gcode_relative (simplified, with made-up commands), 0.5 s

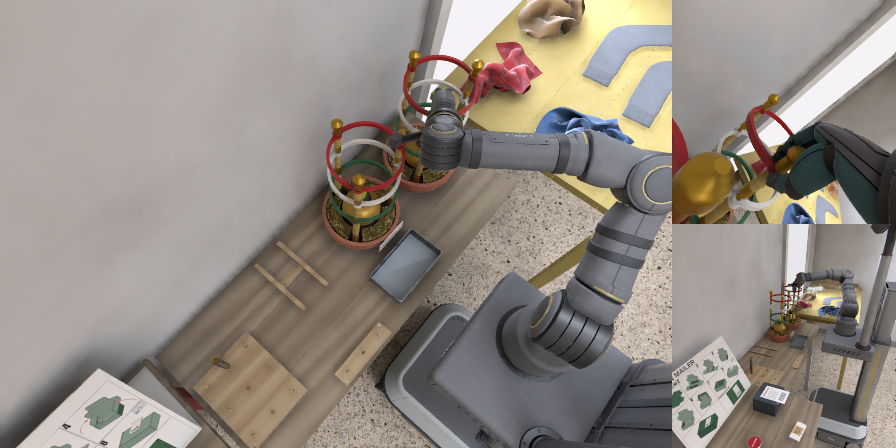R 482 -193 338, 16 -32 -93, 41 -84 36, 11, tips 13 25 104, 20 49 105, 4 49 105. Base. Camera 255 350 1106, 27 -28 -92, -75 -66 -2

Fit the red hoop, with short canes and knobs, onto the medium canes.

G91 G1 X0.9 Y0.3 Z-11.1 A0.0 B0.0 C0.0 S0.1
